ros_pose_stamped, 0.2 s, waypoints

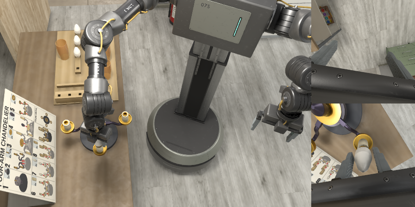R 651 -297 197, 0 0 -100, 4 100 0, 44. L 506 291 444, 0 0 -100, 0 100 0, 110. Base. Camera 1109 33 1369, -52 -13 -85, -34 94 6
right_pose: {position: {x: 0.6512, y: -0.2967, z: 0.1971}, orientation: {x: 0.018, y: 1.000, z: -0.001, w: 0.002}}
right_gripper: {position: 0.0436}
left_pose: {position: {x: 0.5059, y: 0.2911, z: 0.4439}, orientation: {x: 0.000, y: -1.000, z: 0.000, w: 0.000}}
left_gripper: {position: 0.1100}
base: {forward: 0.0000, left: 0.0000, turn_left: 0.000}

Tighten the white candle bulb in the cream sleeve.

right_pose: {position: {x: 0.6514, y: -0.2968, z: 0.1979}, orientation: {x: -0.207, y: 0.978, z: 0.000, w: 0.002}}
right_gripper: {position: 0.0486}
left_pose: {position: {x: 0.5059, y: 0.2910, z: 0.4443}, orientation: {x: 0.000, y: -1.000, z: 0.000, w: 0.000}}
base: {forward: 0.0002, left: -0.0001, turn_left: 0.000}
